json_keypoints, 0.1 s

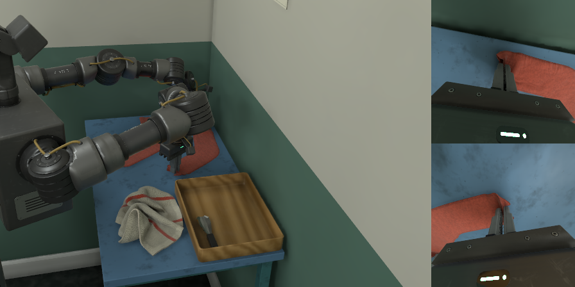R 542 -35 14, 2 9 -100, -98 -20 -3, 5. L 788 161 17, 32 -18 -93, -40 -91 4, 2. Base. Camera -232 -1230 969, 53 67 -51, 80 -59 6
{"right": {"points": [540.1, -46.3, 133.9, 554.3, -32.7, 14.9, 529.9, -37.6, 14.0]}, "left": {"points": [749.6, 182.3, 128.1, 783.5, 150.3, 17.0, 792.5, 170.8, 16.1]}, "base": [0.0, 0.0, 0.000]}

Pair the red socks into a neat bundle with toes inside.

{"right": {"points": [540.3, -46.3, 141.7, 555.5, -32.5, 22.7, 529.1, -37.7, 21.8]}, "left": {"points": [751.9, 181.1, 134.8, 784.3, 151.3, 22.7, 792.4, 169.6, 22.0]}}
